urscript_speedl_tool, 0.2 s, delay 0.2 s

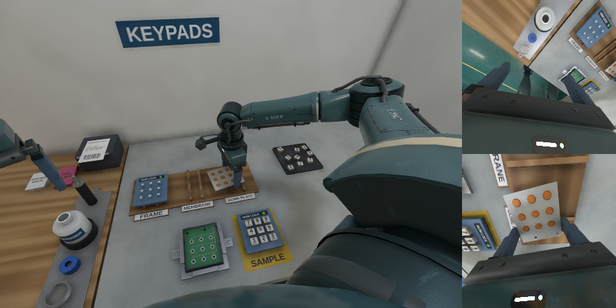R 0 486 449, 0 100 1, -39 -1 92, 83. L -338 268 188, 0 100 0, 78 0 62, 110. Base. Head -39 42. Camera 541, 0 67 74, 100 0 0

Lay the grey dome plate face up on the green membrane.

speedl(in_tool([0.185, -0.091, -0.011, 0.01, -0.03, -1.40]), a=5) # right
rq_move(66) # right
speedl(in_tool([0.000, 0.000, 0.000, 0.00, 0.00, 0.00]), a=5) # left
rq_move(0) # left
set_base([0.000, 0.000, 0.00])
set_head([0.00, 0.00])
